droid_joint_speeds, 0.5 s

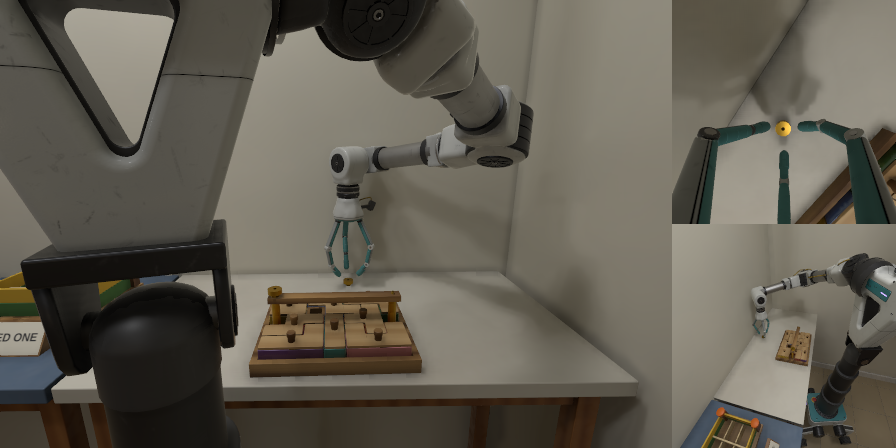R joints 46 61 -57 89 -110 82 35, 500 -363 45, 2 0 -100, -98 20 -2, 48, tips 0 -31 200, 26 15 199, -26 15 199. Torso joints 500. Base. Camera -301 -80 382, 93 -29 -24, -30 -95 -1

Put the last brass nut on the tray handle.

[-0.05, -0.05, -0.02, -0.10, -0.04, -0.09, -0.04, 0.80, 0.000, 0.017, -0.001, -0.011, -0.008, 0.000, 0.013, -0.007, -0.001, 0.000, 0.000, 0.000, 0.000]
